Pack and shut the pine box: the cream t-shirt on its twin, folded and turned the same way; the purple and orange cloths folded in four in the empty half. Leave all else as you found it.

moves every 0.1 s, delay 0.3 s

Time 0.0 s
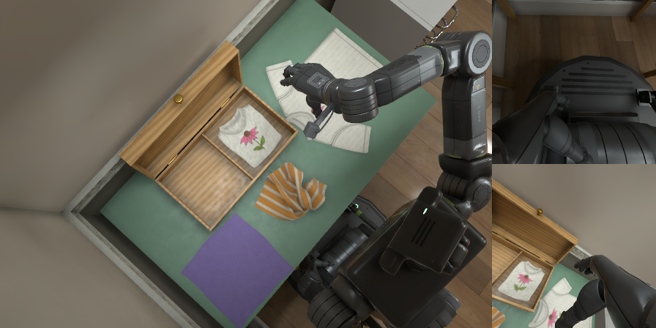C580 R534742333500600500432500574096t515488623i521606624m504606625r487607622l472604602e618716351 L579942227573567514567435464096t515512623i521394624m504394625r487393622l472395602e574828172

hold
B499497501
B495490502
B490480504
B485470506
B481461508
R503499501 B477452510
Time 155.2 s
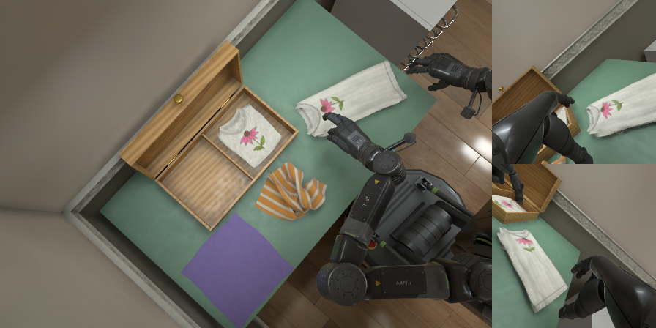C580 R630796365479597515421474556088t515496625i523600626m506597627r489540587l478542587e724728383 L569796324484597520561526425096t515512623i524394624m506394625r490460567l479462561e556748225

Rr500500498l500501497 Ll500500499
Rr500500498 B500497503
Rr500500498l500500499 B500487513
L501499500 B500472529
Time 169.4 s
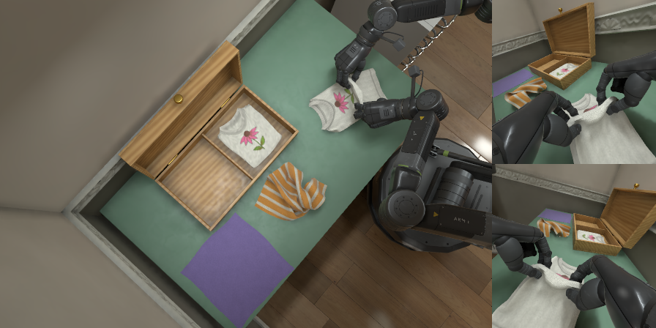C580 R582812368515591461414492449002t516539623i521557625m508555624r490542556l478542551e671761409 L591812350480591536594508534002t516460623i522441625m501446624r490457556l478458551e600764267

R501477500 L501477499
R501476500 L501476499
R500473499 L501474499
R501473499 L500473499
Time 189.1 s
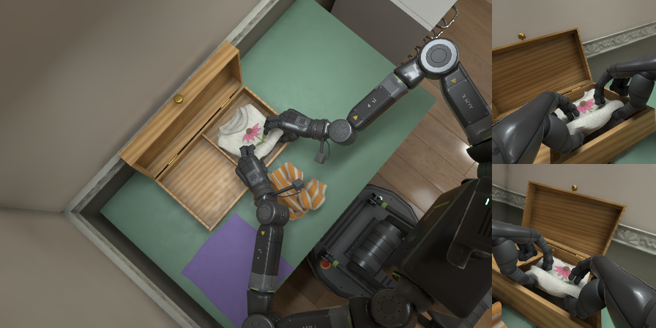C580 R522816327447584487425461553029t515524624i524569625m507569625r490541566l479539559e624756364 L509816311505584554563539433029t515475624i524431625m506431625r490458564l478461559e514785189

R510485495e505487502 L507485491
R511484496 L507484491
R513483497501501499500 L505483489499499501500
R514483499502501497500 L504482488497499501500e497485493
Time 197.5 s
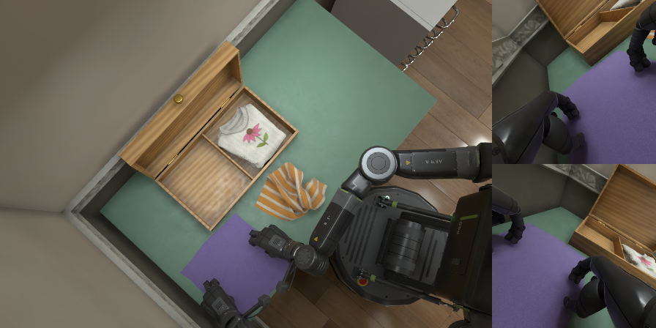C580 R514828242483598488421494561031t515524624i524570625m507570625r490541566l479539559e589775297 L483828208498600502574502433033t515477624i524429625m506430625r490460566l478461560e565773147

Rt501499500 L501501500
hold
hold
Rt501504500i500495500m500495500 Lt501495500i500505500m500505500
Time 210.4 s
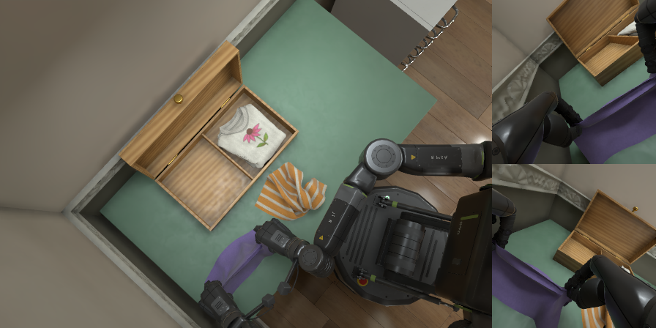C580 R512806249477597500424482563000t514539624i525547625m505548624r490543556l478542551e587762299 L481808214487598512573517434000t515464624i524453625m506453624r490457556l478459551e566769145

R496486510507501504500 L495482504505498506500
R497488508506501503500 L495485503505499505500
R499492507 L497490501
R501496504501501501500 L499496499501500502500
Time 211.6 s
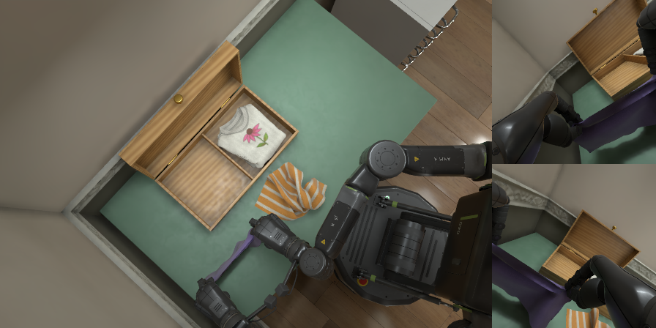C580 R508797254467594514429466562000t514539624i525547625m505548624r490543556l478542551e587758298 L477797218474594523571534438000t515464624i524453625m506453624r490457556l478459551e567768144

hold
hold
hold
hold
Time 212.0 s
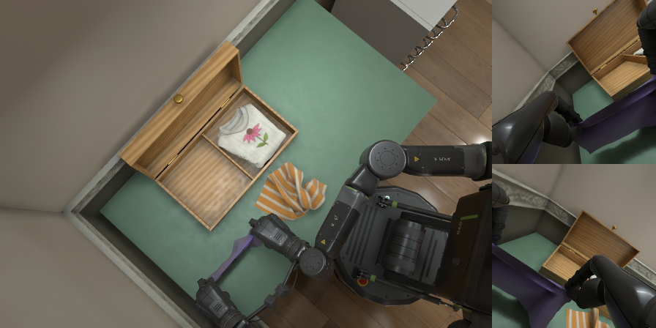C580 R508797254467594514429466562000t514539624i525547625m506548624r490543556l478542551e587758298 L477797218474594523571534438000t515464624i524453625m506453624r490457556l478459551e567768144

hold
hold
hold
hold
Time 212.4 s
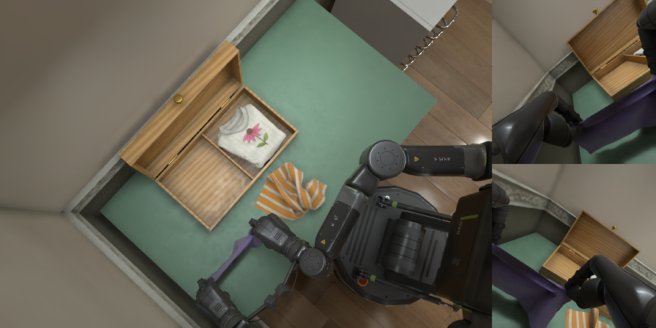C580 R508797254467594514429466562000t514539624i525547625m506548624r490543556l478542551e587758298 L477797218474594523571534438000t515464624i524453625m506453624r490457556l478459551e567768144

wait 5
R497499506501499501500 L496499502500500501500
R493498509501498501500 L492499506501500502500
R489497511501497501500e500496504 L489499509
R488497512501497502500 L488500510502499502500
R487496512501497502500 L488499510502499502500
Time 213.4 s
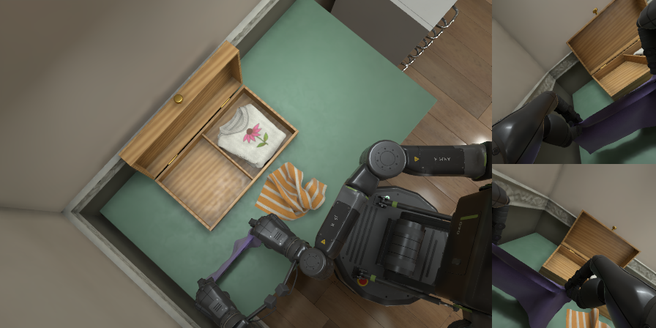C580 R507797254466593514429465561000t515539624i525547625m506548624r490543556l478542551e587758299 L476797219474594523571535439000t515464624i524453625m506453624r490457556l478459551e566768145

R488496511500497502500 L489500510502500503500
R493499507500497502500 L494501506502500503500
R500503502500497503500 L500505501502500503500
R508507496501496503500 L507508494502500503500
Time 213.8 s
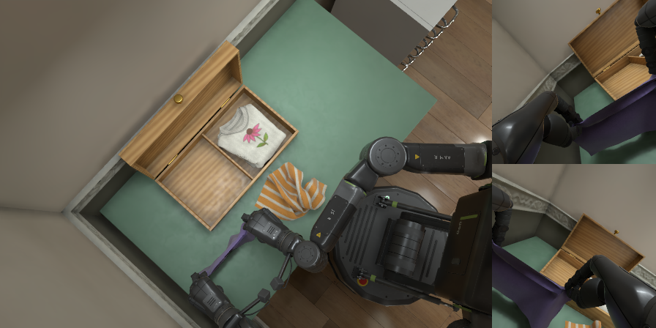C580 R501796258464592513427463557000t515539624i525547625m506548624r490543556l478542551e587757301 L471798223471592525570538440000t515464624i524453625m506453624r490457556l478459551e563770150

R512510492501496503500e501516505 L511510490502500503500
R514512490501496502500e502518504 L514512488503500503500
R515513490500496502500 L514513488503500503500
R514513491500497502500 L514514488502500502500
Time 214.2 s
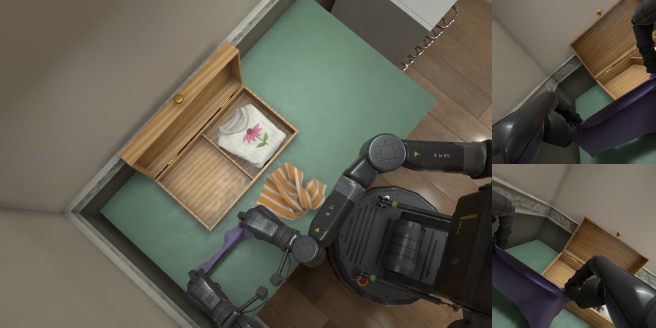C580 R501798258460591512425460553000t515539624i525547625m506548624r490543556l478542551e587760303 L471800223468591528568542441000t515464624i524453625m506453624r490457556l478459551e565772147

R514515491500497502500e501515500 L514514489501500502500
R513516490500497502500e502521499 L513515489501500502500
R514515491501497502500e503521499 L513515489502500502500
R514515491501497501500e504521498 L513515489502500502500
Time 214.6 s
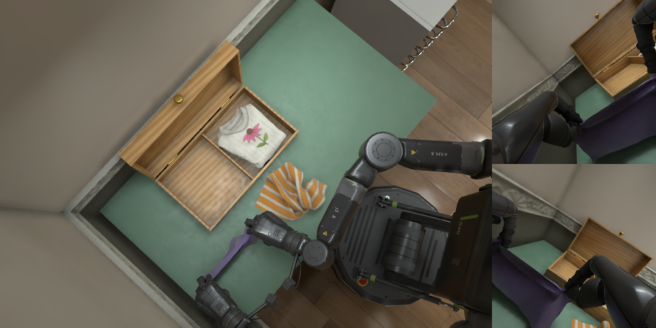C580 R506804254457590510424458550000t515539624i525547625m506548624r490543556l478542551e588765305 L476805218465588531567547442000t515464624i524453625m506453624r490457556l478459551e571774140

R514514491500497501500e504522498 L514514489502500502500
R514515490500497502500 L514515489501500502500
R513515491 L513515489501500502500
R513515491501498501500e504517495 L512513489501500502500
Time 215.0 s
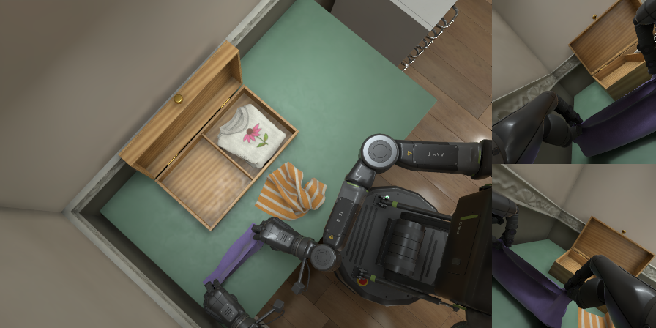C580 R511810249455589509423456546000t515539624i525547625m506548624r490543556l478542551e589774305 L481811214462586533565550444000t515464624i524453625m506453624r490457556l478459551e576775135

R512514491500498501500e506521494 L513513490501500501500
R513514491 L513513490
R512513492500499501500 L513512491501500501500
R512513492e505516493 L512512491
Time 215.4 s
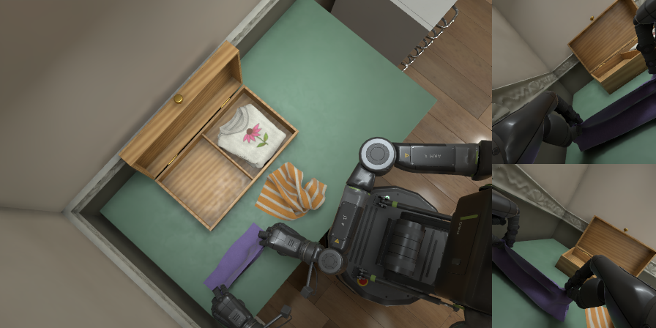C580 R516816245453588508423454544000t515539624i525547625m506548624r490543556l478542551e591781304 L485817210460585535564553444000t515464624i524453625m506453624r490457556l478459551e580776131

R511513492500499500500e507520493 L512511491
R512510492500499500500e506517493 L512508491
R512508492 L513507491
R512505492 L513506491
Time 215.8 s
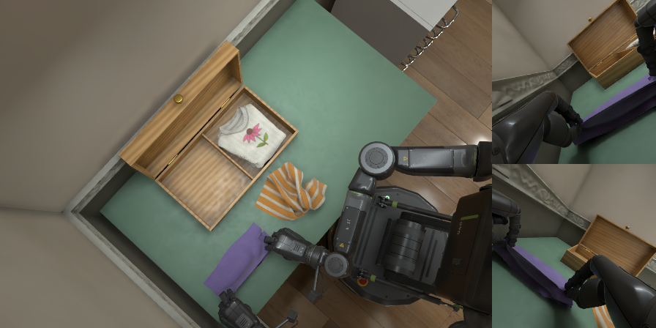C580 R520822242451587507423453543000t515539624i525547625m506548624r490543556l478542551e593788301 L490822206459584536564554445000t515464624i524453625m506453624r490457556l478459551e583775128

R512505492 L512505492
R508502495 L508502495
hold
hold
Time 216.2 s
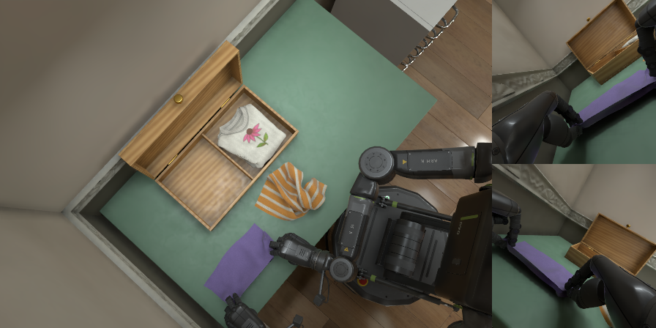C580 R524825238451587507423453543000t515540624i525547625m506548624r490543556l478542551e594791299 L494825203459584536564554445000t515464624i524453625m506453624r490457556l478459551e587774125

hold
R505499499500498500500 L504499498
R508499496499497500500 L506499496
R511499493499496499500 L508498495
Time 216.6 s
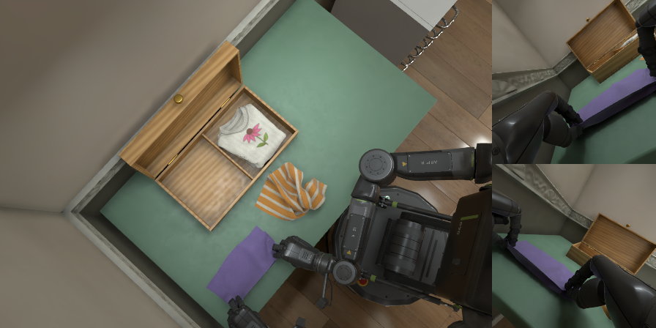C580 R525825237451587507423453543000t515540624i525547625m506548624r490543556l478542551e595792299 L495826202459584536564554445000t515464624i524453625m506453624r490457556l478459551e587773125

R512499492499496499500 L509498495
R512499492499495499500e505509501 L509498494
R512499493498495499500e506511502 L509499494
R511499493498495499500e505509502 L508498495
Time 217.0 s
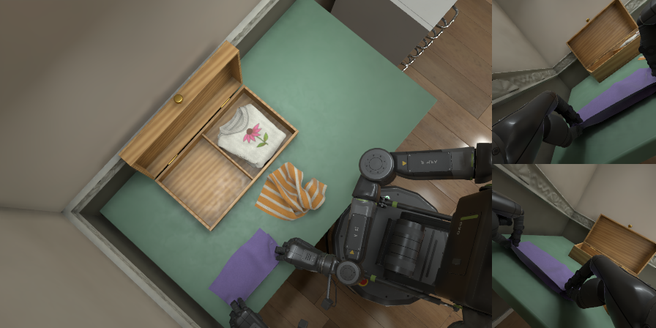C580 R529825234451587503420454540000t515540624i525547625m506548624r490543556l478542551e595792299 L497825200459584536564554445000t515464624i524453625m506453624r490457556l478459551e589771123

R510499494499496499500 L508498496
R506499497 L505498498
R504499499500499500500
R502499501500499500500
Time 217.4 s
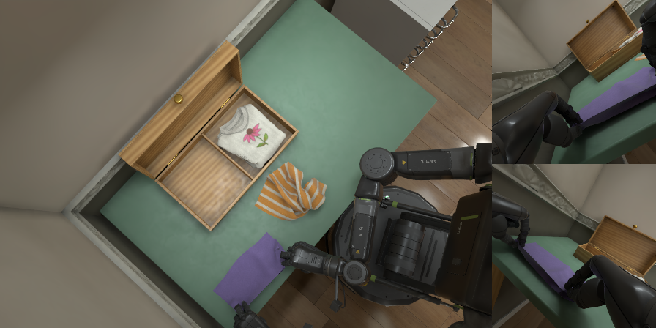C580 R533825231452588498418456536000t515540624i525547625m506548624r490543556l478542551e597796300 L500825198459584536564554445000t515464624i524453625m506453624r490457556l478459551e590768122

hold
hold
R504498498499500497500 L504498497498500498500
R508498495498501494500e501500497 L508497494495500496500e507497495
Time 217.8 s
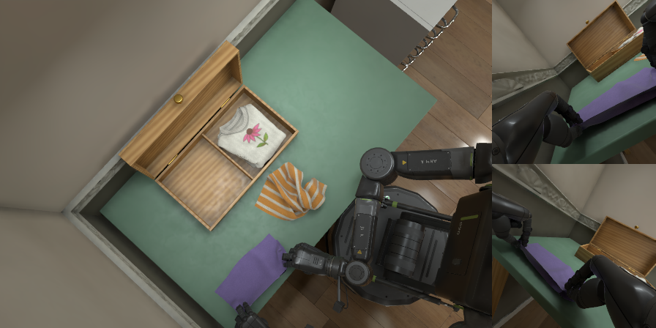C580 R533825230452588497417456535000t515540624i525547625m506548624r490543556l478542551e597796300 L500825197459584536564554445000t515464624i524453625m506453624r490457556l478459551e591768121

R510497492496502493500e500500490 L512495491493500494500e509496494
R512497491496502492500 L514496490493500492500
R512496490496502491500 L514495489492500491500
R513496490496502490500e497494488 L515495489491500491500
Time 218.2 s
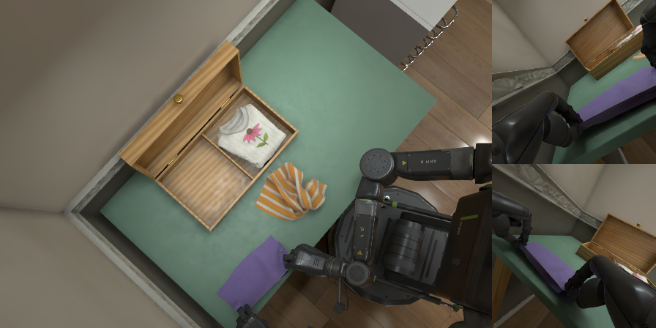C580 R535825228457590495415462537000t515540624i525547625m506548624r490543556l478542551e597796299 L503825195464588531566548442000t515464624i524453625m506453624r490457556l478459551e593767120

R513496490496503489500e494488489 L515495489491500490500
R513495489495503489500e492485490 L515496488491500490500
R513496489495503489500e492485490 L515496488490500489500
R512495490495503490500e493485491 L514495488490500489500
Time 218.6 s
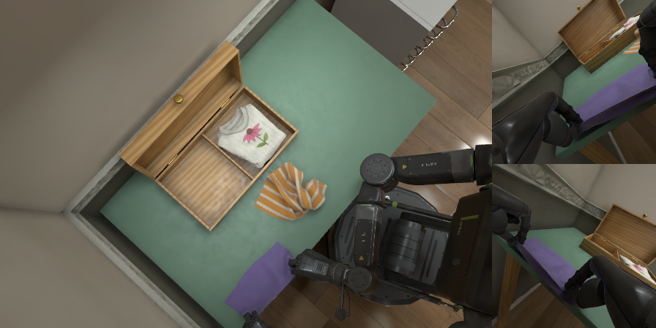C580 R540824224469595491413475542000t515540624i525547625m506549624r490543556l478542551e596794295 L509824190475594521572533438000t515464624i524453625m506453624r490457556l478459551e596763118

R512495491496503490500e494484492 L513494490491500490500
R512496491496503491500e494485492 L513495491491500490500
R511496492496503491500e495488493 L512496491491500490500
R510496493496502492500e497492493 L511497491492500491500
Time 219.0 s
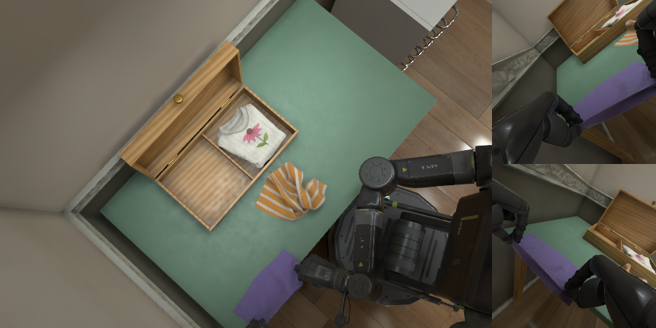C580 R545823220482597486412491547000t515540624i525547625m506549624r490543556l478542551e594789292 L515823185489599509575514435000t515464624i524453625m506453624r490457556l478459551e597761117

R509496493496502492500e498493493 L509496492493500492500
R508497494497502494500e498493494 L508496493494500493500
R506498497498501496500 L506498496496500496500
hold
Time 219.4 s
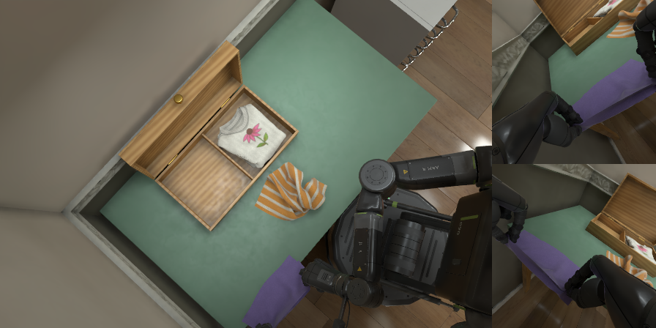C580 R549822216493598481414503550000t516541624i525547625m506549624r490543556l478542551e592785289 L519822181501600499576498435000t515463624i524452625m506453624r490457556l478459551e596761117

L501499500
hold
hold
hold
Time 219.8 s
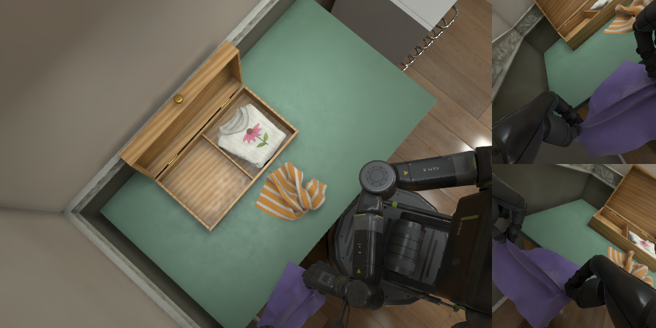C580 R551822215496598480414507551000t516541624i525547625m506549625r490543556l478542551e592784289 L521821180505600496576494435000t515463624i524452625m506452624r490457556l478459551e596761118

L501498500
hold
hold
hold
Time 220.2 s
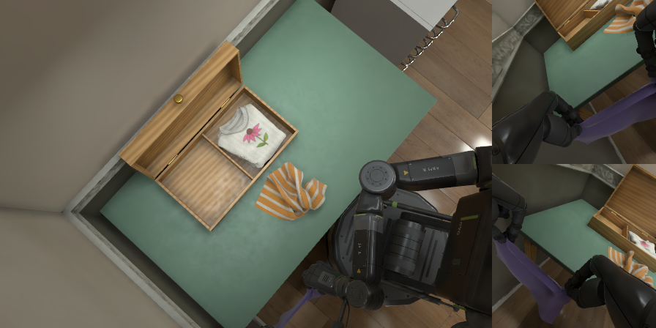C580 R551822215496598480414507551000t516541624i525547625m506549625r490543556l478542551e592784289 L521821180505600496576493435000t515463624i524452625m506452624r490457556l478459551e596761118

hold
R497500504 L497501504499500499500
R493502508e498494505 L493503507
R490504511500500499500e497491508 L490504510
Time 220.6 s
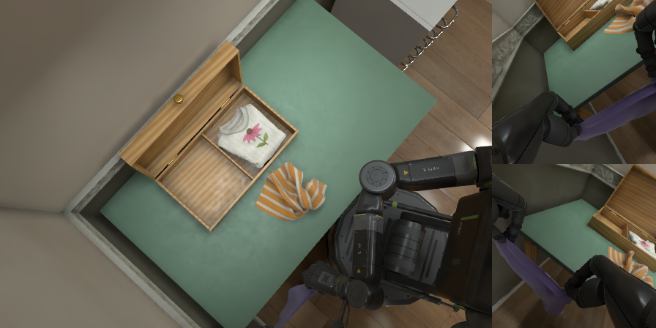C580 R551822215496598480414507551000t516541624i525547625m506549625r490543556l478542551e592784289 L521821180505600496576493435000t515463624i524452625m506452624r490457556l478459551e596761118

R489504512499500499500e496490509 L489503510499500499500
R489504511499500499500e496489509 L489504511
R489504512499500499500e496487509 L489504511499500499500
R488504512e497491508 L489504512
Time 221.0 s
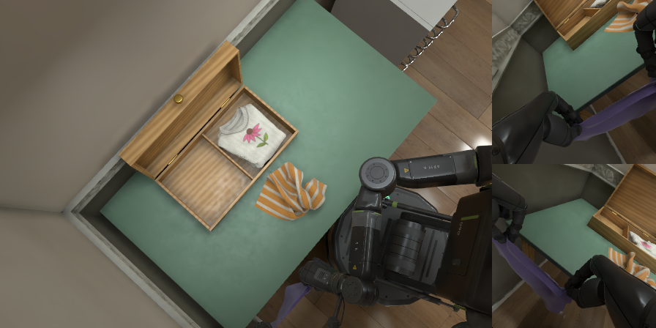C580 R547823218497598479414508551000t516541624i525547625m506549625r490543556l478542551e591781292 L517823183506600495576492435000t515463624i524452625m506452625r490457556l478459551e591764120

R488503513499500499500e499497507 L488504512499500499500
R487502513499501499500e500499506 L487502513499500499500
R486500515499501498500 L486499514499500499500
R486500515499502498500 L487499513498500499500
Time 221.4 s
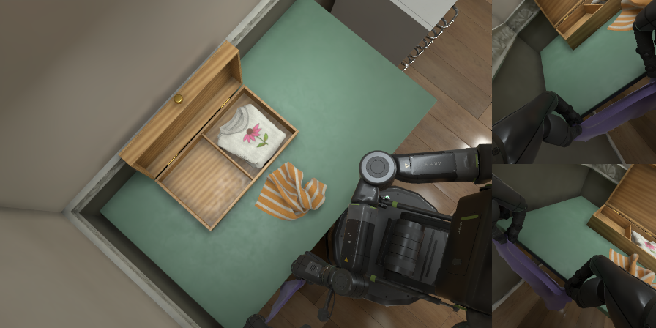C580 R542825222499598478414510551000t516541624i525547625m506549625r490543556l478542551e590778295 L512826187508599493576490435000t515463624i524452625m506452625r490457556l478459551e585767125

R486499515 L486499514
R485499515500502499500 L485499514499500499500
R485500515500502499500 L485499515499500499500
R485500515499502498500 L485499514499500499500
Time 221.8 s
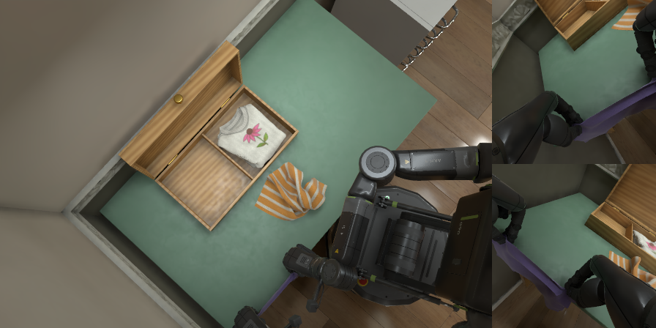C580 R536826227501597477416513553000t516541624i525547625m506549625r490543556l478542551e590778298 L506826193510599492575487436000t515463624i524452625m506452625r490457556l478459551e579770131

R485500516499502498500 L485499514499500499500
R485499516 L485499514498500499500
R485499515499502499500e498495502 L485499515498501499500
R485499516499502499500e497490502 L486499515
